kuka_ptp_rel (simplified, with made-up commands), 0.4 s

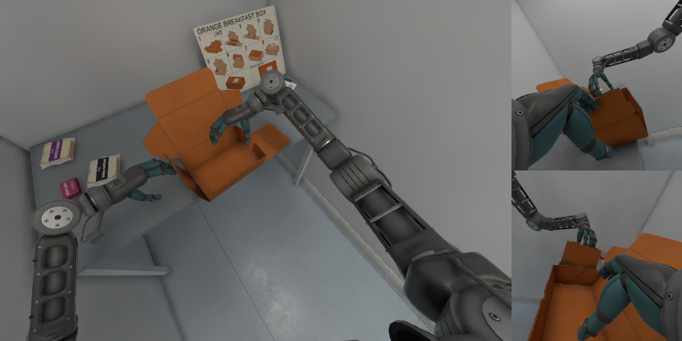R joints 56 22 -32 60 95 -88 -54, 617 -114 937, -19 35 -92, 19 93 32, 96, tips 15 -13 123, 21 106 124, 4 107 125, -12 107 121. L joints 24 33 -16 102 88 -64 -40, 548 126 936, 14 -52 -85, -40 75 -52, 77, tips 15 -1 124, 21 -93 126, 4 -92 126, -13 -93 122. Torso joints 288. Base. Camera 220 -27 1435, 45 -20 -87, -41 -91 0

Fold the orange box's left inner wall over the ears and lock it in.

R: PTP_REL {A1 -4.88, A2 0.09, A3 6.57, A4 -5.26, A5 10.43, A6 2.61, A7 9.98}
L: GRIP(76.4)
L: SET_index({index_x 0.5, index_y 1.4, index_z 0.2})
